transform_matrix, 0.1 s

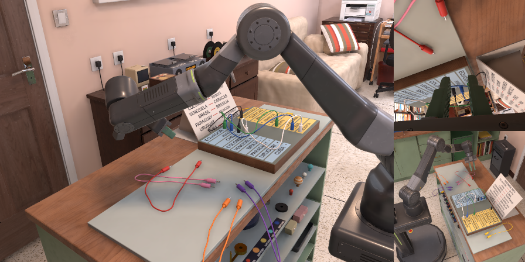R 656 149 144, 1 -69 -73, 96 -19 19, 22. Base. Camera 38 799 562, 56 -71 -43, -80 -60 -4
matrix: 0.273 0.962 0.007 0.656 0.700 -0.194 -0.687 0.149 -0.660 0.193 -0.726 0.144; gripper: 0.022
base: 0.000 0.000 0.000

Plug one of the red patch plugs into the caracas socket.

matrix: 0.113 0.993 -0.021 0.663 0.708 -0.095 -0.700 0.167 -0.697 0.064 -0.714 0.102
